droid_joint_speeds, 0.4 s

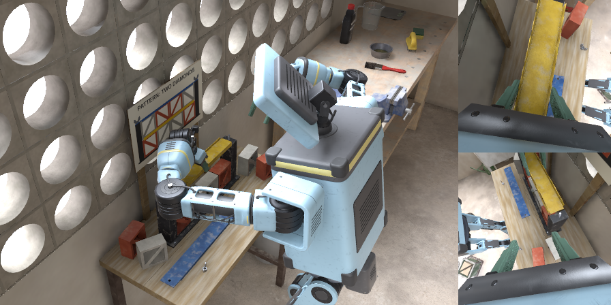R joints 81 75 -55 117 -68 77 -39, 399 -277 315, 10 56 -82, 98 -18 0, 68. L joints 98 24 -89 88 -82 65 -29, 499 4 217, -1 -45 -89, -100 1 0, 58. Torso joints 495. Base. Camera -373 1205 1453, 41 -67 -62, -85 -53 1

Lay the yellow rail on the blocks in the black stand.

[0.00, 0.00, 0.00, 0.00, 0.00, 0.00, 0.00, 0.38, -0.06, 0.00, -0.03, -0.01, -0.05, -0.05, -0.02, 0.56, 0.000, 0.000, 0.000, 0.000]
